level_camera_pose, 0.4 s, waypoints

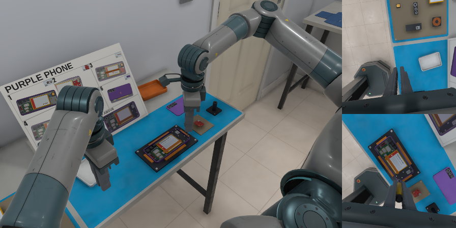R 63 616 643, -1 100 0, -1 0 100, 14. L -172 570 383, 0 100 0, -70 0 71, 9. Base. Camera 1545, 0 66 75, 100 0 0
R516654411499600500499500600014 L457642346500600500430500571009 B500500500

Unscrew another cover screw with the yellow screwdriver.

R516653411500600500550500587000 L457643346501600500430501571010
